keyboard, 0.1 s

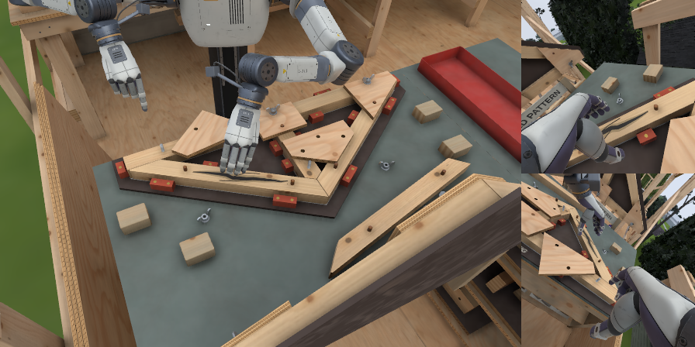R -312 654 748, 2 100 1, 47 0 -88, 59, tips 15 -4 124, 15 97 126, 6 44 74, -10 41 66, -22 39 59. L -71 719 599, -23 97 -3, 12 6 99, 75, tips 15 -2 125, 21 -92 125, 4 -92 125, -13 -93 122, -28 -94 107. Camera 817, 1 80 60, 100 -1 0

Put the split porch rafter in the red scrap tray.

R> a5 r2 w3 e1 L> d1 f4 s5 i1
